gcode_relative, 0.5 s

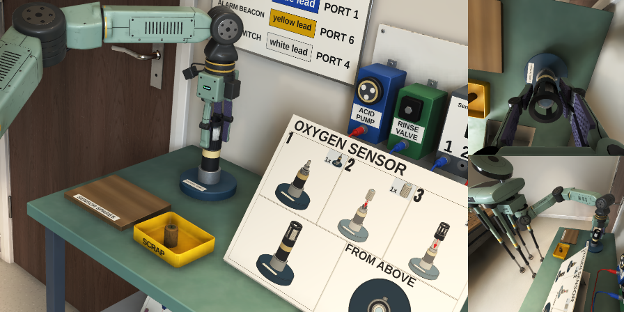R 826 1 129, 0 0 -100, 99 17 0, 48. Base. Camera -187 -857 688, 72 56 -41, 65 -75 11

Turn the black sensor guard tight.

G91 G1 X0.0 Y-0.5 Z0.3 A0.0 B0.0 C0.7 S8.1
